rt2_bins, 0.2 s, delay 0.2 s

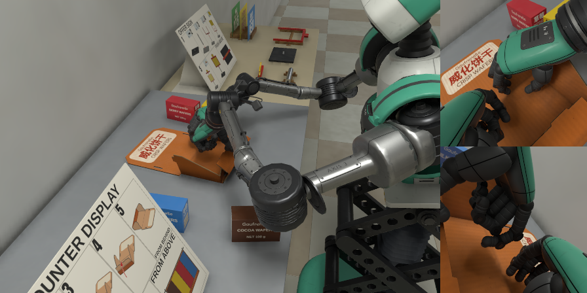R 572 -66 22, 21 17 -96, 73 62 28, 26, tips 15 27 123, 21 68 125, 4 69 125, -12 68 121, -28 71 109. L 506 -1 48, -30 -17 -94, -90 38 22, 29, tips 16 -16 107, 16 -77 108, 6 -44 74, -10 -41 66, -21 -39 60. Base. Camera 271 911 683, 21 -81 -55, -97 -24 -1

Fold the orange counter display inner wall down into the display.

0 128 128 128 128 128 128 117 128 128 128 128 128 128 128 128 128 128 128 128 128 128 128 129 128 125 123 123 128 181 128 128 128 128 128 128 128 128 128 128 128 128 128 128 128 128 128 128
